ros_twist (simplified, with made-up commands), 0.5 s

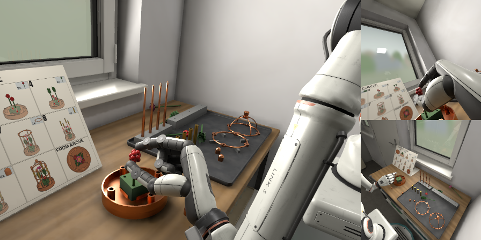R 527 373 132, 99 4 -12, 11 -76 64, 11, tips 21 43 177, 22 88 178, 9 62 93, -15 60 83, -31 58 75. Base. Camera 232 758 412, 44 -82 -36, -86 -50 11

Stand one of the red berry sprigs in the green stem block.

twist: {linear: {x: 0.002, y: -0.001, z: -0.020}, angular: {x: 0.00, y: 0.00, z: 0.00}}
gripper: {position: 0.000}
thumb: {thumb_x: 0.000, thumb_y: 0.000, thumb_z: 0.000}
index: {index_x: 0.000, index_y: 0.000, index_z: 0.000}
middle: {middle_x: 0.000, middle_y: 0.000, middle_z: 0.000}
ring: {ring_x: 0.000, ring_y: 0.000, ring_z: 0.000}
little: {little_x: 0.000, little_y: 0.000, little_z: 0.000}
cmd_vel: {linear: {x: 0.000, y: 0.000}, angular: {z: 0.000}}
